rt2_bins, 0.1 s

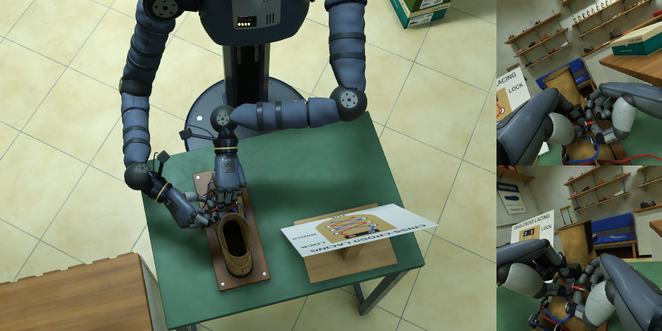R 549 -167 88, 4 86 -51, 95 12 28, 5, tips 17 32 106, 18 61 108, 6 43 74, -10 40 66, -21 40 59. L 540 -157 107, 44 -19 -88, -90 -12 -43, 0, tips 15 -40 125, 16 -55 126, 7 -45 63, -10 -42 56, -22 -41 51. Base. Camera 1085 -153 1589, -40 5 -92, 14 99 -1

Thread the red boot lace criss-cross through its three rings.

0 128 128 128 128 128 128 255 128 129 128 128 127 128 128 128 128 128 128 128 128 128 128 128 128 128 128 128 128 254 128 128 128 128 128 128 128 128 128 128 128 128 128 128 128 128 128 128
